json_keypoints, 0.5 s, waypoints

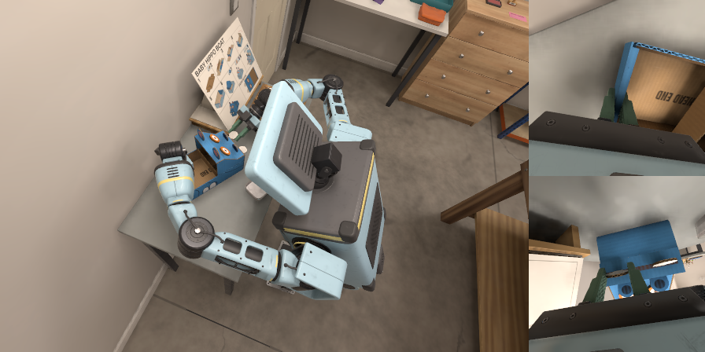R 506 -205 951, 41 72 -56, -87 50 0, 37. L 613 69 906, 0 0 -100, -50 -87 0, 9. Base. Camera 227 457 1881, 8 -49 -87, -93 -36 12
{"right": {"points": [456.7, -291.2, 1018.0, 531.1, -219.3, 950.9, 481.8, -190.9, 950.7]}, "left": {"points": [612.9, 69.0, 1025.7, 605.5, 56.8, 905.7, 619.9, 81.7, 905.7]}, "base": [0.0, 0.0, 0.000]}

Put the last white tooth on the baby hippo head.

{"right": {"points": [453.3, -297.8, 991.2, 531.7, -215.0, 945.5, 485.7, -188.6, 945.3]}, "left": {"points": [612.7, 68.9, 1026.0, 607.4, 60.3, 906.0, 617.5, 77.6, 906.0]}, "base": [0.0, 0.1, 0.000]}
